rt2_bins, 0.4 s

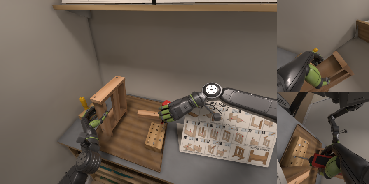R 436 -239 203, 57 31 -76, -49 87 -2, 36, tips 11 20 124, 23 70 125, 3 72 125, -15 71 122, -32 69 109. L 517 81 226, 80 -59 1, -59 -80 -1, 53, tips 15 -12 124, 22 -80 125, 4 -81 125, -12 -81 122, -27 -76 109. Base. Head -13 38. Camera 106 -21 637, 77 -17 -61, -22 -98 0

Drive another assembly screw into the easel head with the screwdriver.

0 128 128 128 128 128 128 199 128 128 128 128 128 128 128 128 128 128 128 128 131 127 128 128 128 128 128 128 128 152 128 128 128 128 128 128 128 128 128 128 128 128 128 128 128 128 128 128 128 128
